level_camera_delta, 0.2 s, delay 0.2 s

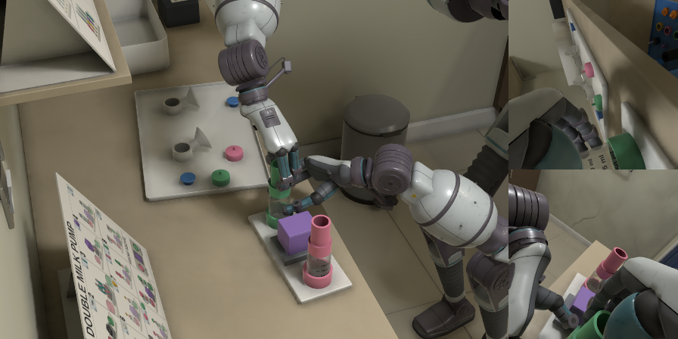R 41 1064 1277, 4 100 0, 41 -1 -91, 29, tips 21 32 153, 34 81 154, 9 82 154. L 49 1140 1282, -84 37 -39, 42 1 -91, 41, tips 21 -26 153, 34 -88 155, 9 -88 154. Base. Camera 1213, -1 64 77, 100 1 0

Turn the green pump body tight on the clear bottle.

R500501500499538501485t501513497i499493498m500493498 L500500499500500500485t504464489i498518496m499516495 B500500500
